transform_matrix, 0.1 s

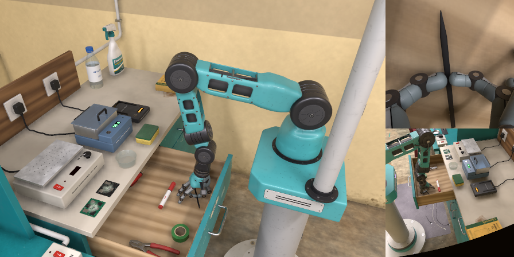R 341 96 1, 10 12 -99, 87 47 15, 1, tips 0 -10 107, 19 68 120, 0 6 109, -19 69 120. Camera 84 858 921, 27 -76 -59, -94 -34 0
matrix: -0.482 0.870 0.104 0.341 0.875 0.470 0.118 0.096 0.054 0.148 -0.988 0.001; gripper: 0.001; thumb: 0.000 -0.010 0.107; index: 0.019 0.068 0.120; middle: 0.000 0.006 0.109; ring: -0.019 0.069 0.120

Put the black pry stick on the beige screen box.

matrix: -0.481 0.870 0.104 0.341 0.875 0.469 0.118 0.096 0.054 0.148 -0.988 0.008; gripper: 0.000; thumb: 0.000 -0.008 0.106; index: 0.019 0.069 0.120; middle: 0.000 0.001 0.106
